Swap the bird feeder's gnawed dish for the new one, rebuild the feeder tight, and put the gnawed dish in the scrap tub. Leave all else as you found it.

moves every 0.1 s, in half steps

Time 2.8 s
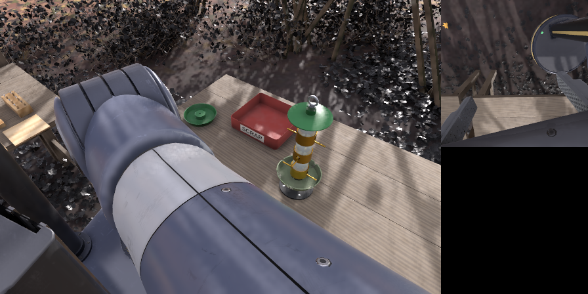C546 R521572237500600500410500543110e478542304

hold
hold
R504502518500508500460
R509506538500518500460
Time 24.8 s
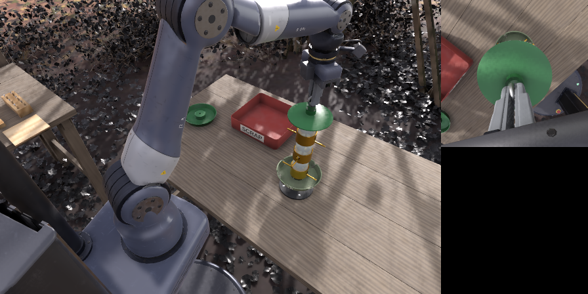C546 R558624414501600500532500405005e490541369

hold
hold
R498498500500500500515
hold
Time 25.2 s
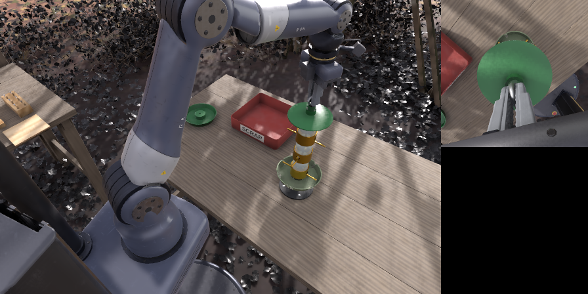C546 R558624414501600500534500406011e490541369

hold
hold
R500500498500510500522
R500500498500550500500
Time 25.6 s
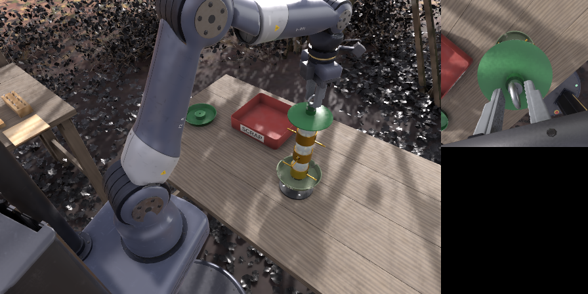C546 R558624414500600500527500404033e490541369

R498498498500594500500
R498498498500614500500
R498498498500616500500
R500500498500616500500
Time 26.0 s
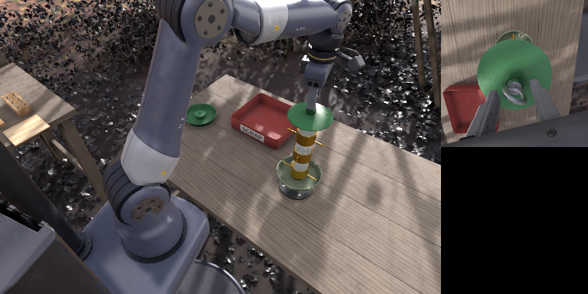C546 R558624414500600500445500416042e490541369

R500500498500616500500
R500500500500618500500
R498498500500618500500
R498498498500618500500
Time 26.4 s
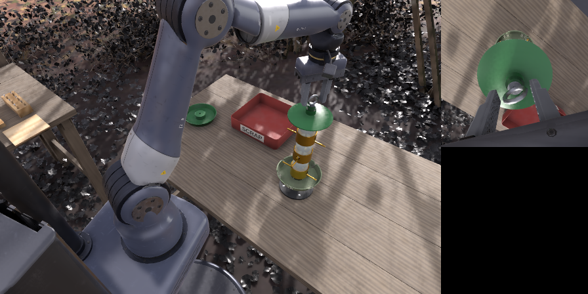C546 R558624414500600500401500490042e491541369

R498498498500616500500
R500500498500616500500
R500500500500618500500
R500498500500618500500
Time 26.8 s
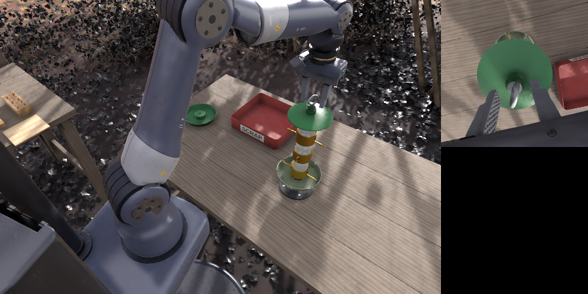C546 R558624414500600500429500571042e491541369

R498498498500616500500
R498500498500618500500
R498500498500618500500
R500498500500616500500
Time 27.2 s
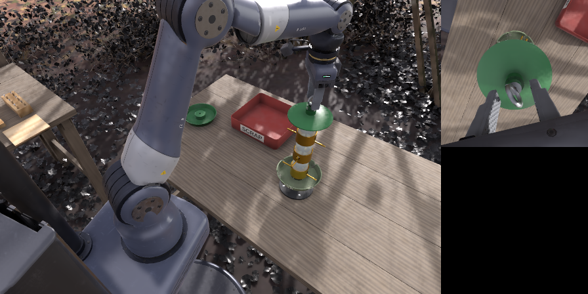C546 R558624414500600500511500599042e491541369

R500498500500618500500
R498500498500616500500
R498500498500616500500
R500498498500618500500
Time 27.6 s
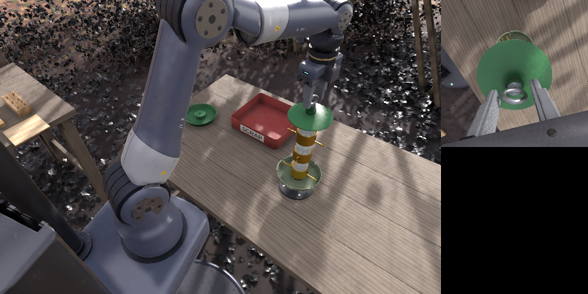C546 R558624414500600500583500555042e491541369

R500498500500618500500
R498498500500618500500
R498498498500616500500
R500500498500616500500
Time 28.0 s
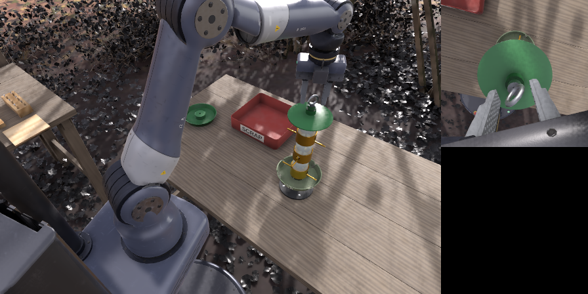C546 R558624414500600500595500469042e491541369

R500500498500610500460
R500498500500568500460
R498498498500524500460
hold
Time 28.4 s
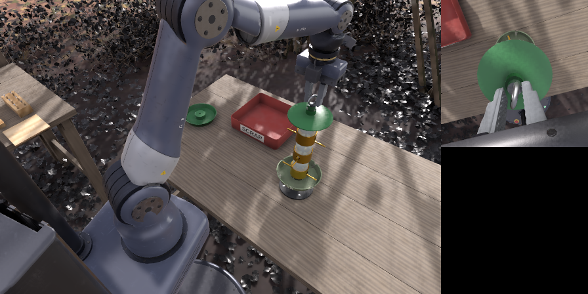C546 R558624414500600501575501434018e491541369

hold
hold
hold
hold
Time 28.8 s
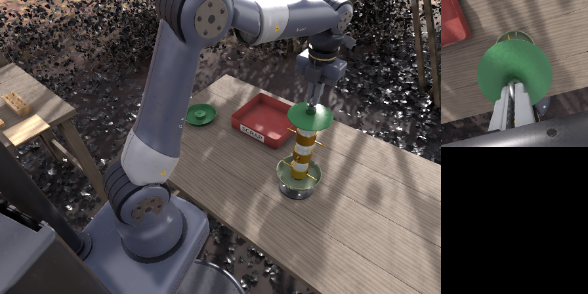C546 R558624414500600500575500434005e491541369

R500498500500492500500
R500498500500452500500
R500498500500408500500
R500498500500386500500
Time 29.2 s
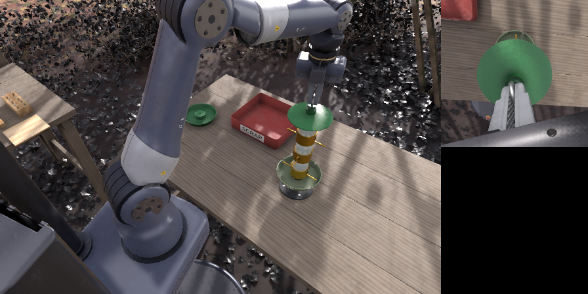C546 R558624414500600500597500475005e491541369

R500498500500382500500
R500498500500384500500
R500498500500384500500
R500498500500382500500
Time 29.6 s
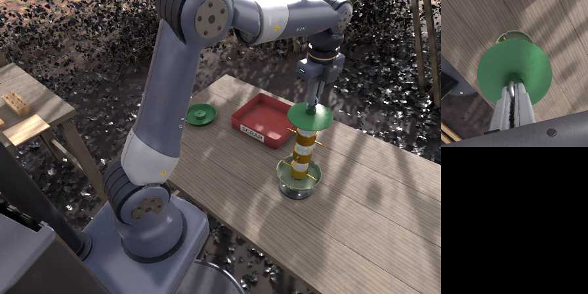C546 R558624414500600500581500559005e491541369

R500498500500380500500
R500498500500382500500
R500496500500384500500
R500496500500384500500
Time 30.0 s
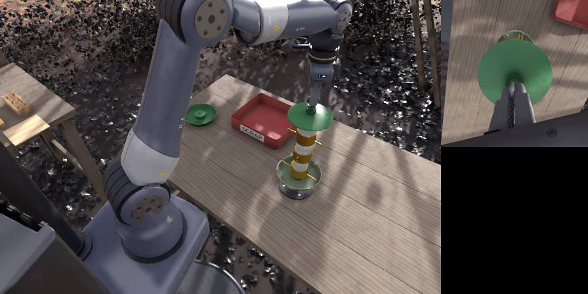C546 R558624414500600500505500600005e490541369

R500496500500382502500
R500496500500382502500
R500496500500382500500
R500496500500382500500
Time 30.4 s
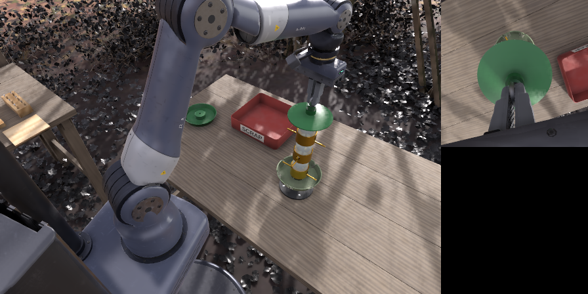C546 R558624414500600500425500566005e490541369

R500496500500384500500
R500496500500384500500
R500496500500382500500
R500494500500382500500
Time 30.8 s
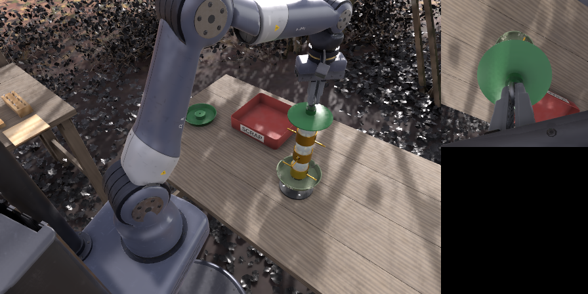C546 R558624414500600500401500484005e490541369

R500494500500382500500
R500494500500382500500
R500494500500382500500
R500494500500382500500
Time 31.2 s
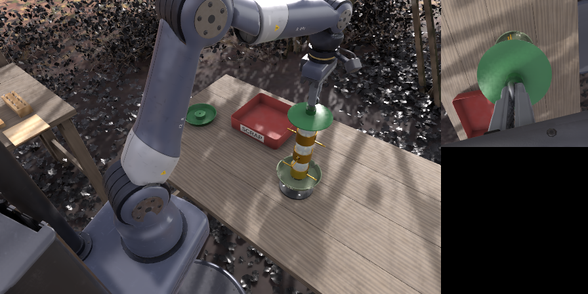C546 R558624414500600500450500413005e490541369

R500494500502382500500
R500494500502382500500
R500494500500392500500
R500494500500430500500
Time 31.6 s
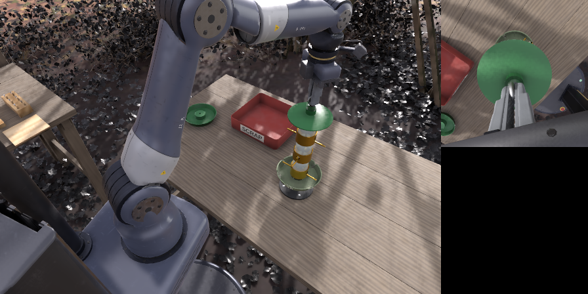C546 R558624414500600500529500404005e490541369

hold
hold
hold
R500494500500500500515
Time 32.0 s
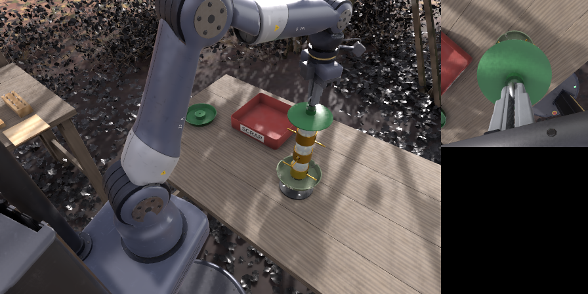C546 R558624414501600500534500406007e490541369

hold
hold
hold
R498500498500528500522
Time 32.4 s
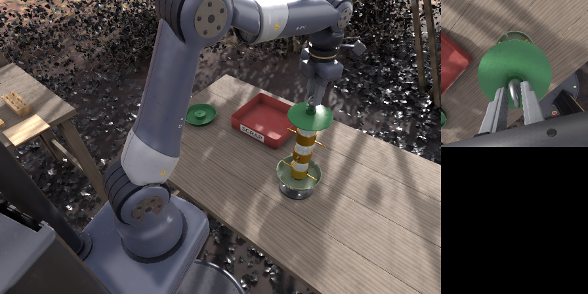C546 R558623414500600500531500405024e490541369

R498500498500574500500
R498500498500604500500
R500500498500614500500
R500500498500616500500
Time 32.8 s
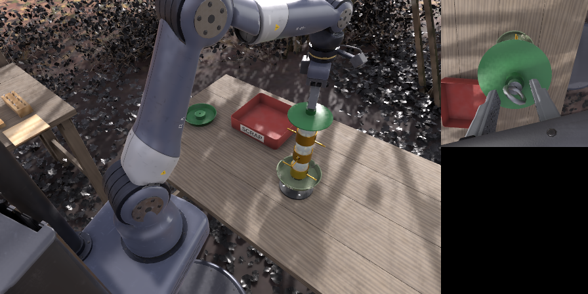C546 R558623414500600500456500410042e490541369

R500500500500616500500
R498500500500616500500
R498500498500616500500
R498500498500616500500
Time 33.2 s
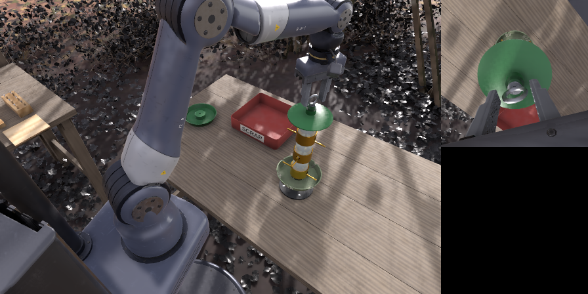C546 R558624414500600500403500477042e490541369

R500500498500616500500
R500500500500616500500
R498500500500616500500
R498500498500588500460
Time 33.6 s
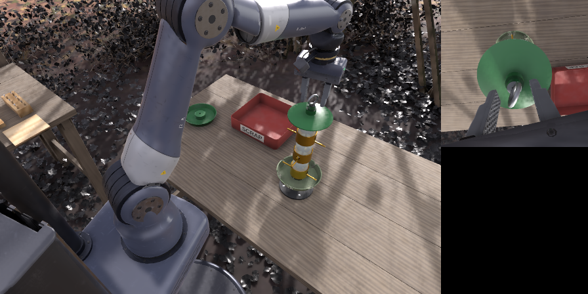C546 R558624414500600500419500558041e491541369

R498498498500544500460
R500498498500512500463
R500498500500500500500
hold
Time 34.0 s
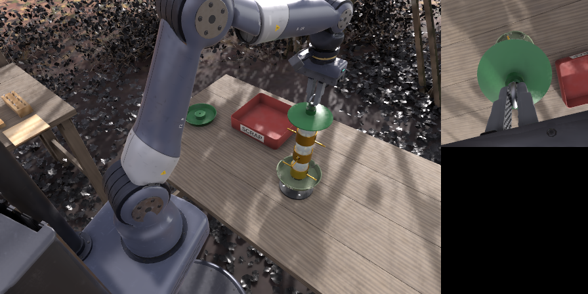C546 R558624414500600500425500566006e491541369

hold
hold
hold
R498500498500476500500
R500498498500436500500
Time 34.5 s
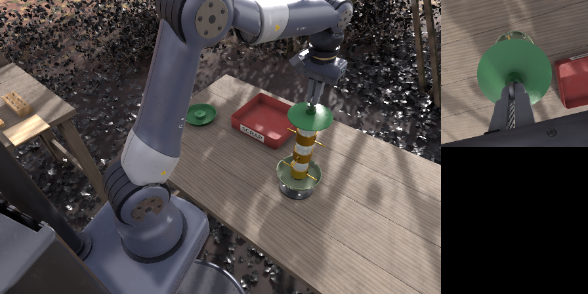C546 R558624414500600500421500561005e491541369

R500498498500406500500
R500498498500396500500
R500496498500396500500
R500496498500398500500
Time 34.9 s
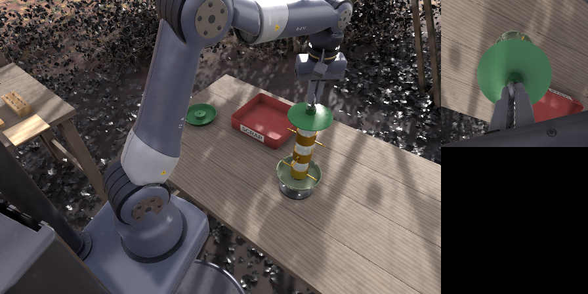C546 R558624414500600500400500492005e491541369

R500496498500396500500
R500496498502396500500
R500494498502394500500
R500494498500396500500
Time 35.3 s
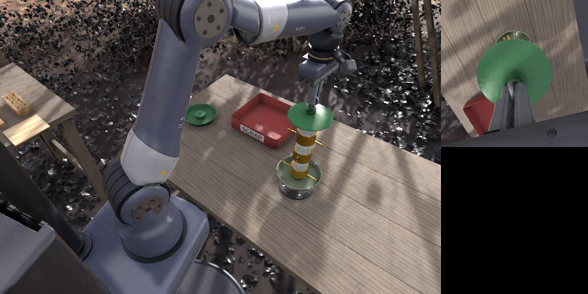C546 R558624414500600500436500423005e490541369

R502494498500420500500
R500498500500462500500
R500498500500490500500
hold
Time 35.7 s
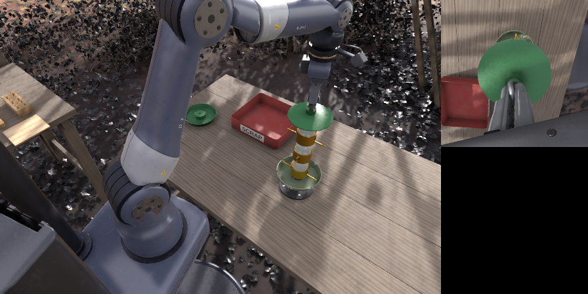C546 R558623414500600500468500405005e490541369

hold
R500488498
R498474500
R486460512502508500500
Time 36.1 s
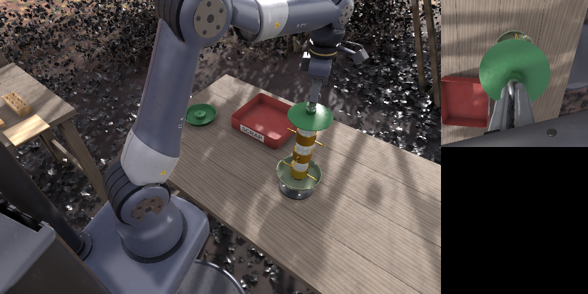C546 R558620414500600500468500405005e490541369

R473458527500516500500
R457470543500522500500
R443494555500526500500
R435530562500528500500
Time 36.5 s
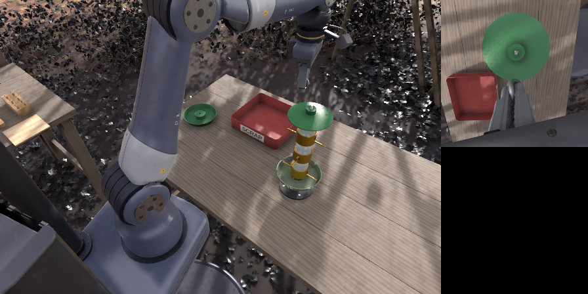C546 R549615423500600500453500412005e485539371

R436562564500528500500
R441586557500526500500
R447598549500522500500
R451606543502520502500
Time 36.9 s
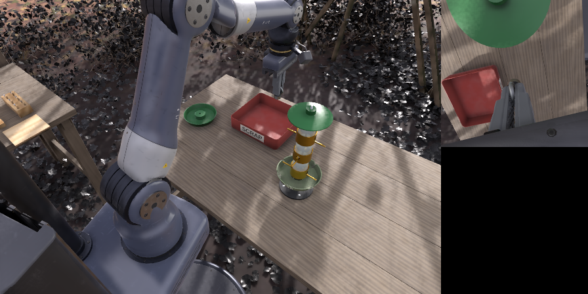C546 R536632436501600499437500423005e484542379

R455608541502518500500
R459610541500516500500
R461612539500516500500
R463614537502516500500
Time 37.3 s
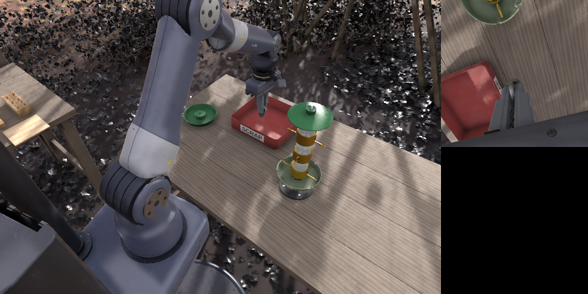C546 R527657446500600499427499432005e486549391

R465612535502514500500
R467612535500516500500
R469614537500516500500
R473614535502514500500
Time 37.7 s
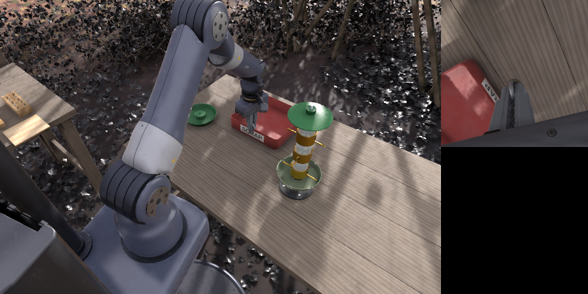C546 R519683454500600499419499441005e489563405

R477614531502514500500
R485606522502512500500
R492592514
R496568506
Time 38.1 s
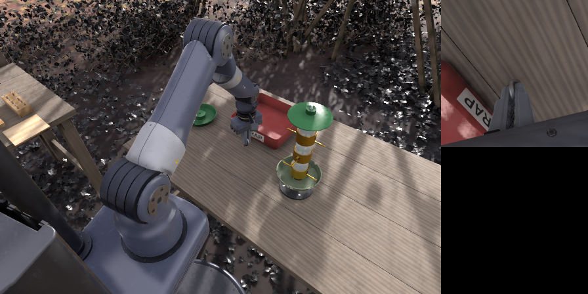C546 R516706459500600500415500447005e492580416

R498542500
R500524498
R502516498500502500500
hold
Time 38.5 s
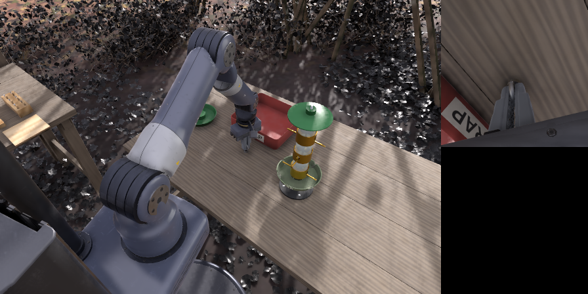C546 R516713460500600500415500448005e492584418

R500508498
hold
hold
R500508498500500500515
hold
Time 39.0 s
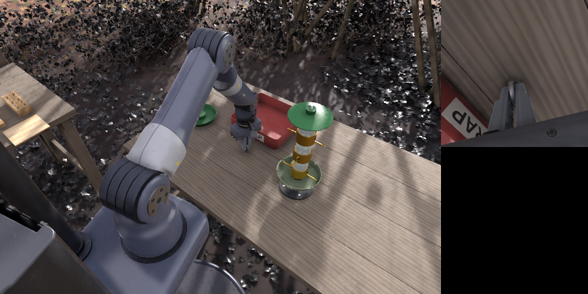C546 R516713460500600500415500448011e492585418

hold
hold
R500488498500500500512
R500472498
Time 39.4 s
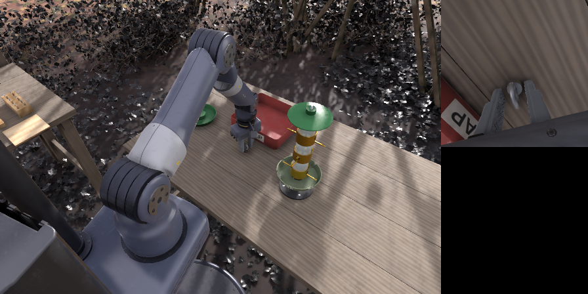C546 R516713460500600500415500448032e492585418

R500450498500496500519
R502432496500492500500
R508412490500488500500
R516394480500486500500
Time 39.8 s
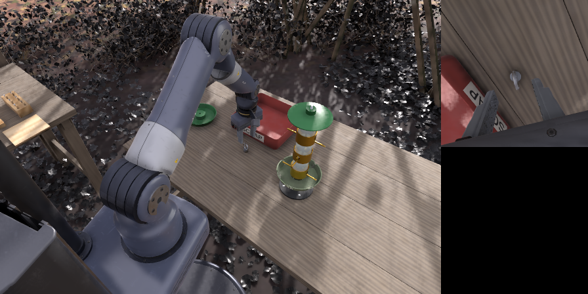C546 R517696458500600500418500442048e490574413

R523384473500486500500
R529384467500488500500
R531386463500492500500
R533384463500494500500
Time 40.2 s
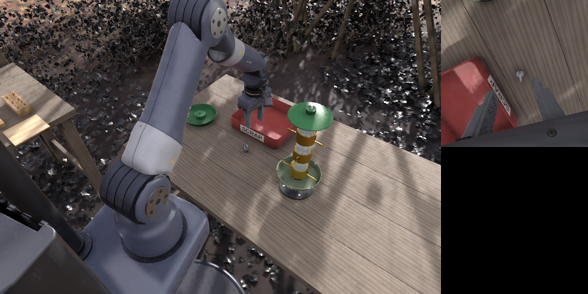C546 R523671451501600500423501436048e488558400

R533386461
R537388459500496500500
R539388457
R539390455498496500500
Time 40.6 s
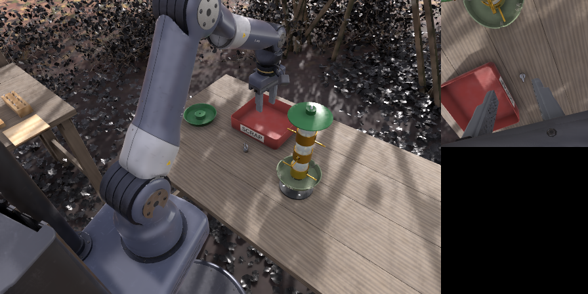C546 R532646443501600500425501434048e486547386

R543392453498496500500
R545396449500496500500
R551402445500496500500
R556412437500496500500
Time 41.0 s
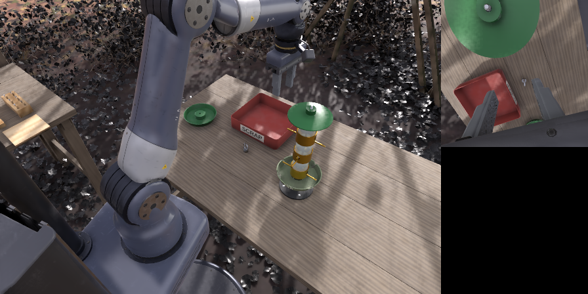C546 R542624431500600500427501431048e484541376

R562434430500496500500
R564466428498494500500
R558500437498490500500
R545530451500486500500
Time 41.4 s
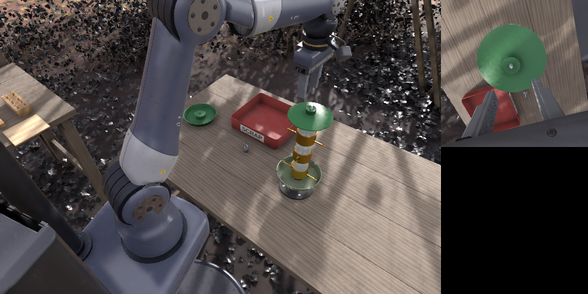C546 R556619417500600500432500427048e488540370

R527548467500488500500
R512556486
R502550498
R498538500
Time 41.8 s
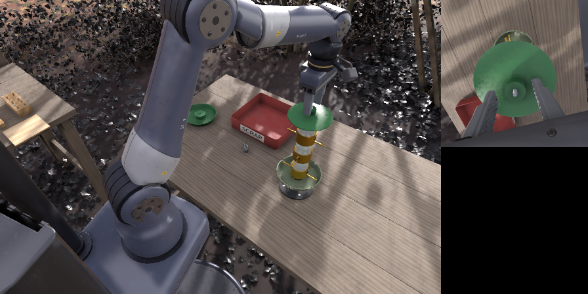C546 R558630414500600500435500424048e492542370

R498522500500500498463
R498510498
hold
hold
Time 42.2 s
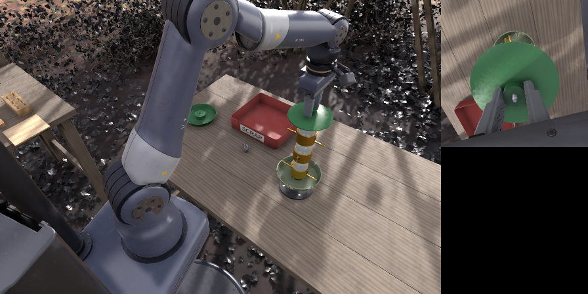C546 R558632414501600500435500424027e492543371

hold
hold
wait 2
R498486500
R498472500
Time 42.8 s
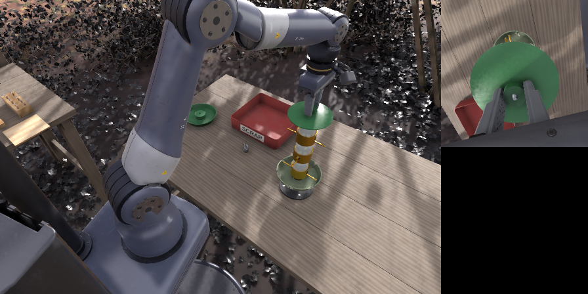C546 R558630414500600500435500424027e492542370

R500450500
R502436498
R510438494
R524450485
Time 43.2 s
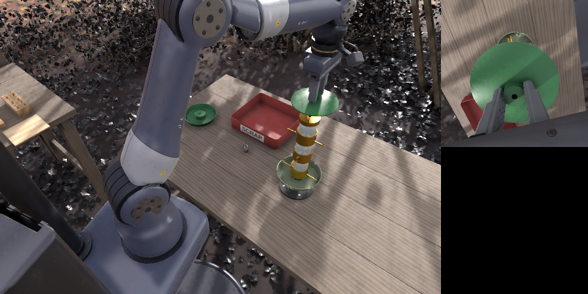C546 R560618414501600500435500424027e490541369

R551464475
R575478464
R583508460
R579540460
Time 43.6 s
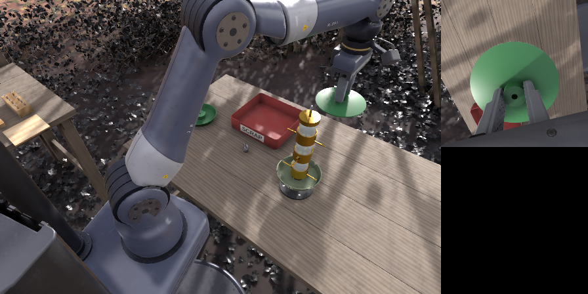C546 R576617406500600500435500424027e499546368

R571572464
R561592470
R551606475
R541610477
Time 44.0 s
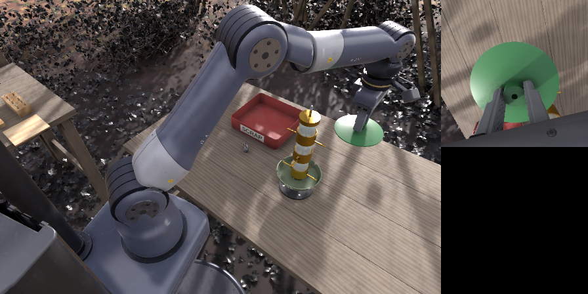C546 R589638400500600500434500424027e512556369

R536612481
R532616481
R528618485
R524616487
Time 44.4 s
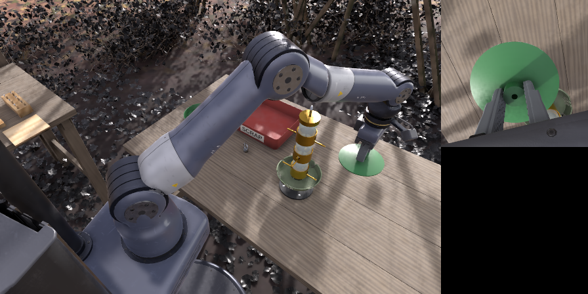C546 R596664397500600500435500424027e523568370

R522616487
R520618488
R514620490
R508618494
